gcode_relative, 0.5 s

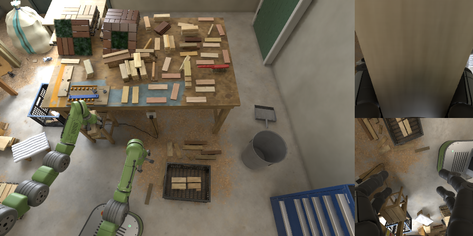R 560 -147 932, 0 0 -100, -100 0 0, 90, tips 18 -53 147, 18 53 147, -18 53 147, -18 -53 147. L 660 264 898, 0 0 -100, -58 81 0, 43, tips 18 29 145, 18 -30 146, -18 -31 146, -18 29 146. Base. Camera 368 -435 2091, 42 16 -89, 38 -93 2

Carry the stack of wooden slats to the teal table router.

T1 G91 G1 X-0.4 Y-1.0 Z0.1 A0.0 B0.0 C0.0 S89.9
T2 G91 G1 X-0.4 Y-1.0 Z0.6 A0.0 B0.0 C0.0 S28.8
M100 (base) 1.6 3.8 -0.1
